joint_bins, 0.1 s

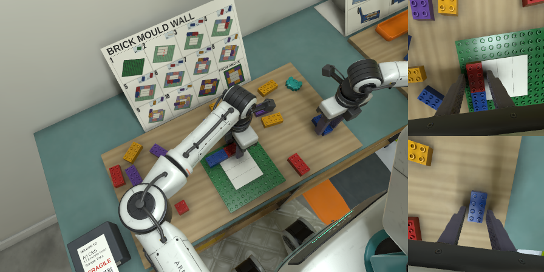R joints 83 73 -89 128 -95 87 -116, 345 -299 40, 0 0 -100, -16 -99 0, 44. L joints 89 7 -93 83 89 -87 -19, 454 -24 47, 0 0 -100, -100 9 0, 45. Torso joints 325. Base. Camera 206 196 834, 39 -19 -90, -56 -83 -6

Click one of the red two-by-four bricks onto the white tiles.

128 129 128 127 130 127 126 8 128 128 128 128 128 128 128 90 128 128 128 128
